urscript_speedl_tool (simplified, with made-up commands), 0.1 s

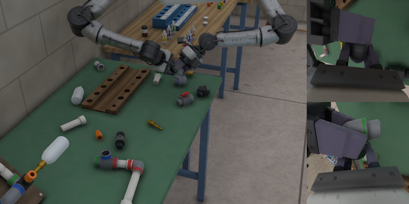R 59 782 1508, 52 71 48, -38 69 -61, 34. L 88 776 1480, -72 66 -21, 52 71 48, 34. Base. Camera 1730, -1 53 84, 100 3 0

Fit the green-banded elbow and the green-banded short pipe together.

right: speedl(in_tool([0.000, 0.000, 0.000, 0.00, 0.00, 0.00]), a=5)
right: rq_move(112)
left: speedl(in_tool([0.000, 0.000, 0.000, 0.00, 0.00, 0.00]), a=5)
left: rq_move(255)
set_base([0.000, 0.000, 0.00])
